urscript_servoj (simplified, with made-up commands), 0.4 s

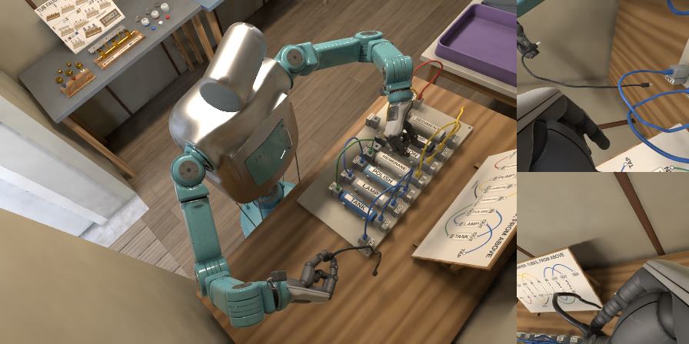R joints 59 36 -6 98 85 -98 79, 505 -203 432, -16 92 -34, 87 -2 -49, 3, tips 15 33 124, 16 58 126, 7 45 63. L joints 59 62 -35 122 82 -61 -54, 499 218 342, 71 1 -71, -1 100 0, 18, tips 15 -24 124, 15 -70 125, 7 -43 74. Torso joints 361. Base. Camera 581 -324 1147, -44 24 -87, 75 63 -20
right: servoj([1.0297, 0.6239, -0.1016, 1.7050, 1.4819, -1.7117, 1.3812])
right: rq_move(246)
right: set_thumb([0.015, 0.033, 0.124])
right: set_index([0.016, 0.058, 0.126])
right: set_middle([0.007, 0.045, 0.063])
left: servoj([1.0293, 1.0751, -0.6180, 2.1227, 1.4331, -1.0734, -0.9449])
left: rq_move(208)
left: set_thumb([0.015, -0.024, 0.124])
left: set_index([0.015, -0.070, 0.125])
left: set_middle([0.007, -0.043, 0.074])
set_torso([0.361])
set_base([0.000, 0.000, 0.0000])

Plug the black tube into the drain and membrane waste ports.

right: rq_move(255)
right: set_thumb([0.017, 0.051, 0.118])
right: set_index([0.019, 0.040, 0.119])
left: set_thumb([0.015, -0.024, 0.125])
left: set_middle([0.007, -0.044, 0.074])
